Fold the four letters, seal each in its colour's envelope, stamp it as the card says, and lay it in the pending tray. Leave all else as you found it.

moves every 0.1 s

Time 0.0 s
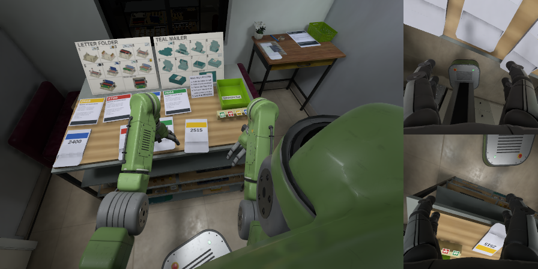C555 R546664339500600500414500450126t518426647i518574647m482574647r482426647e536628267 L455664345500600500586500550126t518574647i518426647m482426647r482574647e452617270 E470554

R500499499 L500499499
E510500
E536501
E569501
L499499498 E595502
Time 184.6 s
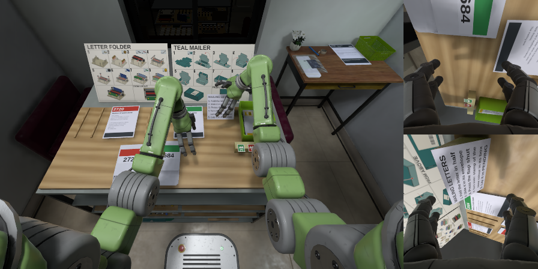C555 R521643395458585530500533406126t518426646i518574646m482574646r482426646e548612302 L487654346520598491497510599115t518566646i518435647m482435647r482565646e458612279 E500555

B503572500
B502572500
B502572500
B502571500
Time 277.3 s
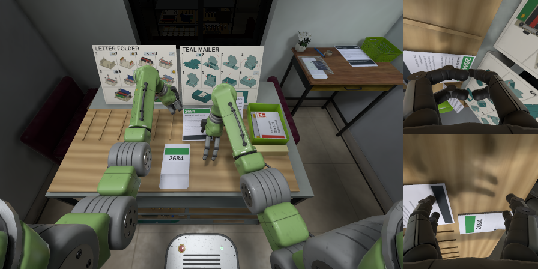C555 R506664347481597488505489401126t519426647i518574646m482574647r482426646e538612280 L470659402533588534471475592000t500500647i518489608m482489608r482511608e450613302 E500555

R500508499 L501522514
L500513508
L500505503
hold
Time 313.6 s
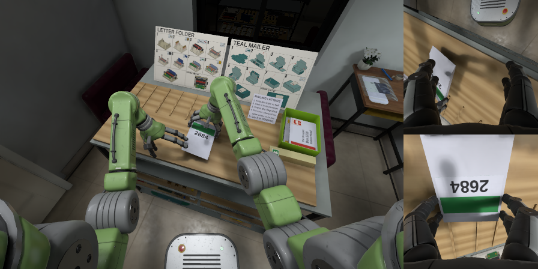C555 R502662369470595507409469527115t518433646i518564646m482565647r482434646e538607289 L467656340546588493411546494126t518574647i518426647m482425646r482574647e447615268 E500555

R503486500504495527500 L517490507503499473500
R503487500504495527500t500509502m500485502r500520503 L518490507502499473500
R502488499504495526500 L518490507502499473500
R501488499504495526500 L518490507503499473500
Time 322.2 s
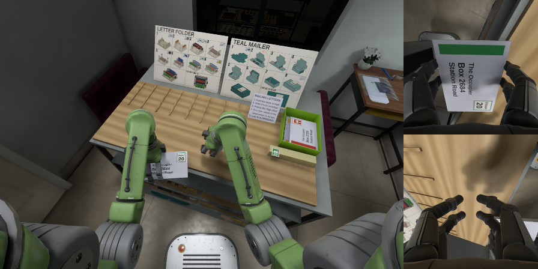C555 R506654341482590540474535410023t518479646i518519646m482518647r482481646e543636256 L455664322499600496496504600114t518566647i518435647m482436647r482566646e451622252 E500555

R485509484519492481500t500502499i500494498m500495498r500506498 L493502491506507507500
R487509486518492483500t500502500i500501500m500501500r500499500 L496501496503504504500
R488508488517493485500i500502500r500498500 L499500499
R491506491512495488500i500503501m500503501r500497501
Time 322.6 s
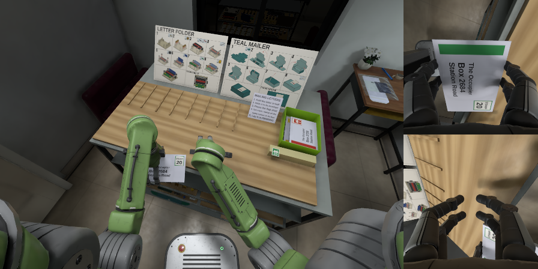C555 R501657337497580560494560420022t518481646i518518646m482518646r482482646e546641246 L453665321494600500501500600114t518566647i518435647m482436647r482566646e451624247 E500555

R494504493508496492500
R498501496504498496500
R500500498
hold
hold
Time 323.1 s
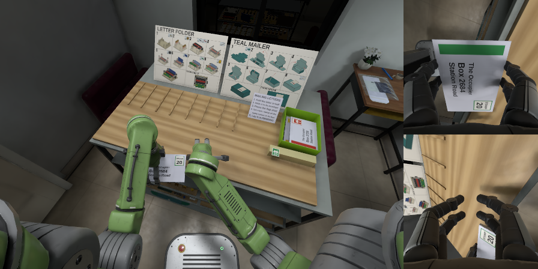C555 R500658335500577564500564423022t518481646i518519647m482519646r482481647e547642244 L453665321494600500501500600114t518566647i518435647m482436647r482566646e451624247 E500555

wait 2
R501499500
hold
R501499500501500500500
hold
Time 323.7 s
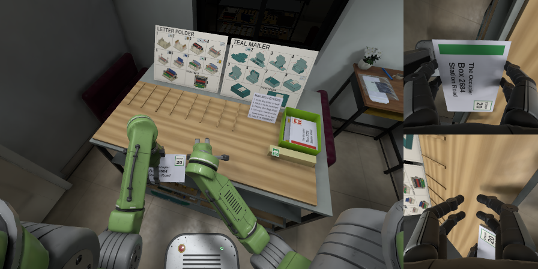C555 R500658336500577564500564423022t518481646i518519647m482519646r482481647e547642244 L453665321494600500501500600114t518566647i518435647m482436647r482566646e451624247 E500555

hold
R500500498 B500499499
B500493492
B501480480
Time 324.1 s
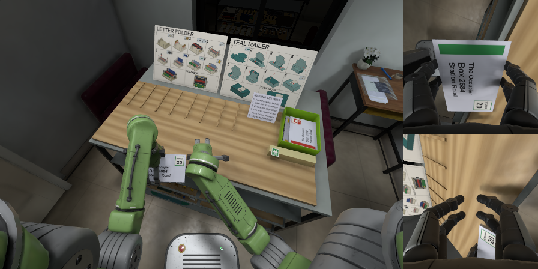C555 R500658336500576564500564424022t518481646i518519647m482519646r482481647e548642243 L454665321494600500501500600114t518566647i518435647m482436647r482566646e452624247 E500555

B501465465
B501453453
B501444444
B501441441
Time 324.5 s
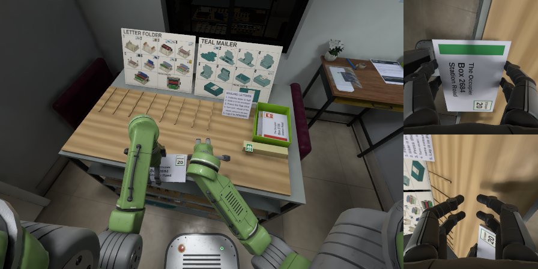C555 R502658336500577564500564423022t518481646i518519647m482519646r482481647e553642242 L455665321495600500501500600114t518566647i518435647m482436647r482566646e456623248 E500555

B501441441
B501448446
B501457455
B501469468
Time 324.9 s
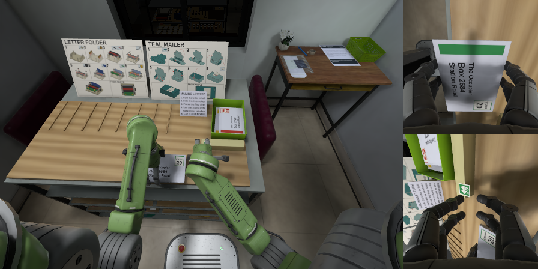C555 R499658335500577564499564423022t518481646i518519647m482519646r482481647e545642243 L452664320493600500501500600114t518566647i518435647m482436647r482566646e448623246 E500555

B500483483
hold
hold
hold
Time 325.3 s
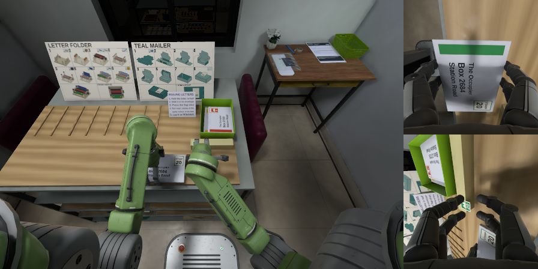C555 R499658336500576564500564424022t518481646i518519647m482519646r482481647e546642244 L453665321494600500501500600114t518566647i518435647m482436647r482566646e450624247 E500555

hold
hold
hold
hold
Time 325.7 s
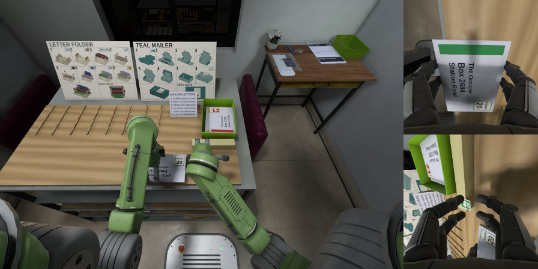C555 R500658336500577564500564423022t518481646i518519647m482519646r482481647e547642243 L453665321494600500501500600114t518566647i518435647m482436647r482566646e451624247 E500555

hold
hold
hold
Lt500487502i500524503r500474503
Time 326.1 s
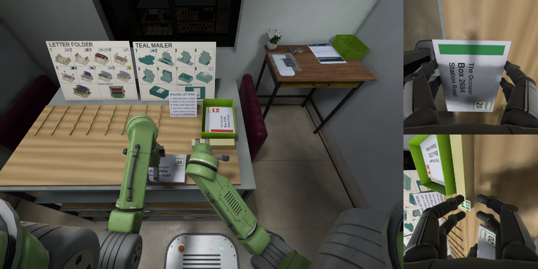C555 R500658336500577564500564423022t518481646i518519647m482519646r482481647e547642244 L454665321494600500501500600114t518566647i518435647m482436647r482566646e451624247 E500555

hold
hold
hold
hold
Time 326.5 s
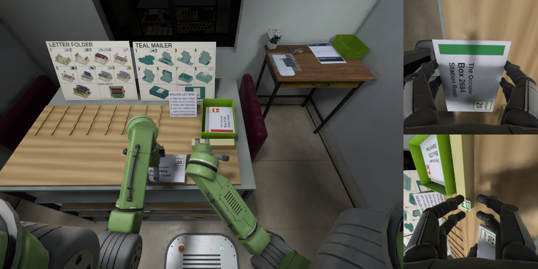C555 R500658336500577564500564423022t518481646i518519647m482519646r482481647e547642244 L453665321494600500501500600114t518566647i518435647m482436647r482566646e451624247 E500555

R500503501502500500500
R499506503505499500500
R499511505508499500500
R499513507509499500500
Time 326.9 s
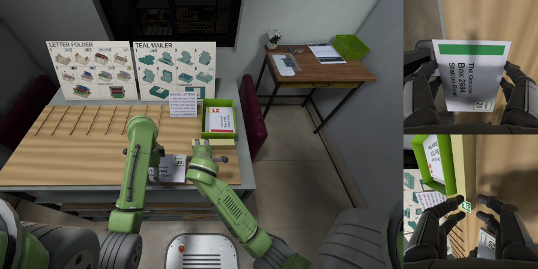C555 R500661338500571570501570429022t518481646i518519647m482519646r482481647e549643242 L453665321494600500501500600114t518566647i518435647m482436647r482566646e451624247 E500555

R500512508508499500500
R500507509505500500500
R500503509
R500501509
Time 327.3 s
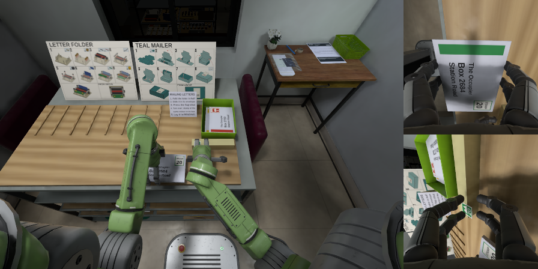C555 R499664342500567574501574433022t518481646i518519647m482519646r482481647e549644241 L453665321494600500501500600114t518566647i518435647m482436647r482566646e451624247 E500555

R500500506
hold
hold
R500499498501500500500
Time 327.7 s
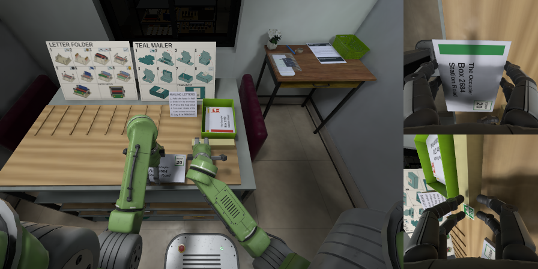C555 R499664343500567574501574433022t518481646i518519647m482519646r482481647e549644242 L453665321494600500501500600114t518566647i518435647m482436647r482566646e451624247 E500555

hold
hold
Rt500503500i500497500m500498500r500503500
Rt500505500i500495500m500495500r500505500
Ri500495500r500505500
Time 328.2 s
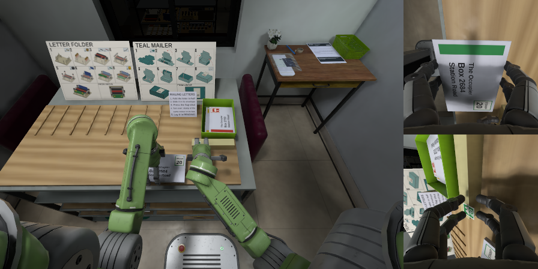C555 R499664343500567574501574433017t518483647i518517647m482517646r482483647e549644242 L453665321494600500501500600114t518566647i518435647m482436647r482566646e451624247 E500555

Rt500505500i500495500m500495500r500505500
Rt500505500i500495500m500495500r500505500
Rt500505500i500495500m500495500r500505500
Rt500505500i500495500m500495500r500505500
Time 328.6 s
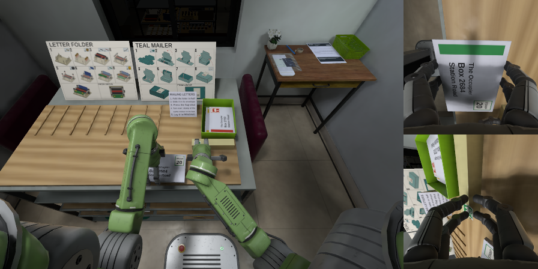C555 R499664343500567574501574433005t518490647i518511647m482511647r482489647e549644242 L453665321494600500501500600114t518566647i518435647m482436647r482566646e451624247 E500555

Rt500505500i500495500m500495500r500505500
Rt500505500i500495500m500495500r500505500
Rt500501499i500498499m500498499r500502499
Rt500504497i500492496m500493496r500508496
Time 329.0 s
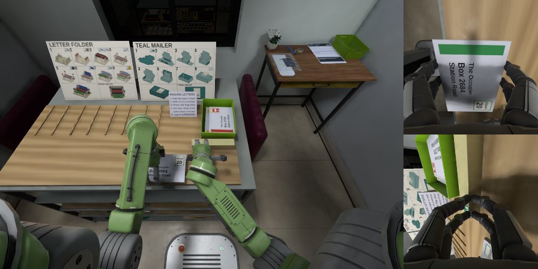C555 R499664343500567574501574433000t518494647i518508647m482507647r482493647e549644242 L453665321494600500501500600114t518566647i518435647m482436647r482566646e451624247 E500555

Rt500505497i500491496m500492496r500509496
Rt500504498i500493497m500493497r500508497
Rt500502499i500496498m500496498r500505498
R501499499499500500500
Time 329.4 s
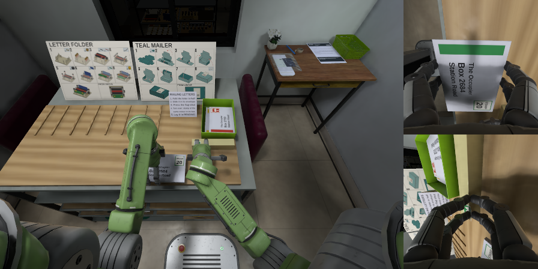C555 R499664343500567574501574433000t518494646i518506646m482507646r482494647e549644241 L453665321494600500501500600114t518566647i518435647m482436647r482566646e451624247 E500555

R501497500497500500500
R500495501494500500500
R500493502491500500500
R500492504488500500500 L502501499
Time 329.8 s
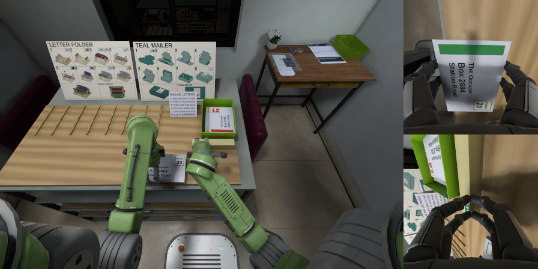C555 R499663344500572569501569428000t518493646i518506646m482507646r482494646e546643245 L453665321494600500501500600114t518566647i518435647m482436647r482566646e451624247 E500555

R500490506486500500500 L505505497
R500489507485500500500r500504498 L507509497500499501500
R500489508485500500500i500497499 L507512497
R500488507488500500500 L506514498
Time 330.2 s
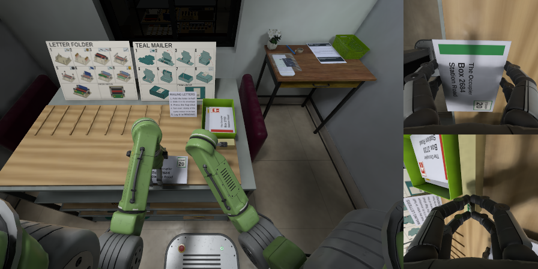C555 R499659346500585553501553415000t518493646i518506646m482507646r482494646e539639256 L456668320493600500500500600114t518566647i518435647m482436647r482566646e451625246 E500555

R499485503493500500500t500502499m500496499 L504513499
R494486494 L503510499
R486492483499500501500
R480498473500500502500
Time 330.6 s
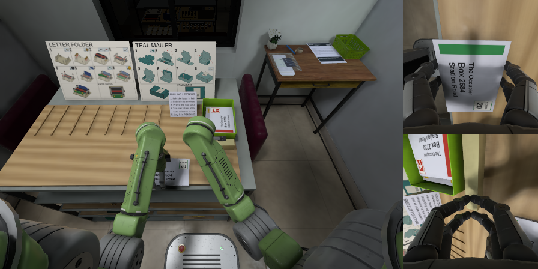C555 R498655346500588547501547412000t518493646i518506646m482507646r482493646e536636259 L457672320493600500500500600114t518566647i518435647m482436647r482566646e451627245 E500555

R476499469500500503500
R478503470
R482508476
R487512481500500501500
